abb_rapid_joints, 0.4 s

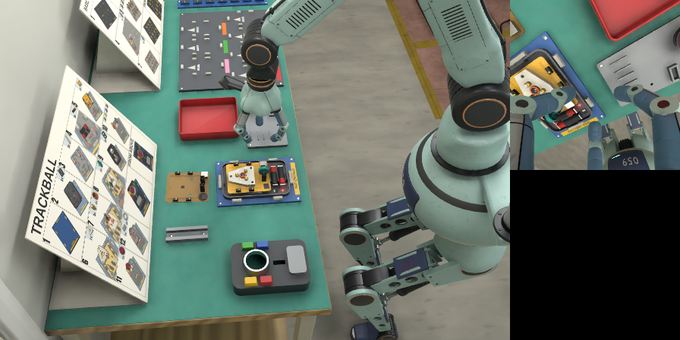R joints 5 15 114 2 40 137, 406 -33 81, -1 1 -100, -80 -60 0, 53, tips 0 -35 146, 30 17 147, -30 17 147. Torso joints 189. Base. Camera 385 809 972, 3 -63 -78, -100 -5 1
MoveAbsJ [4.6,15.3,114.4,1.8,40.3,137.2], vmax, fine, tool0;
g_MoveTo 53.0;
Set_thumb [0.0,-34.7,146.3];
Set_index [29.8,17.3,146.8];
Set_middle [-29.9,17.2,146.7];
Set_torso [188.5];
Set_base [0.0,0.0,0.0];

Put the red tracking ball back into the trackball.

MoveAbsJ [16.9,19.1,108.2,4.4,43.1,123.3], vmax, fine, tool0;
g_MoveTo 53.6;
Set_thumb [0.0,-34.8,146.3];
Set_index [30.3,18.0,146.7];
Set_middle [-30.5,17.1,146.6];
Set_base [0.0,0.1,0.0];
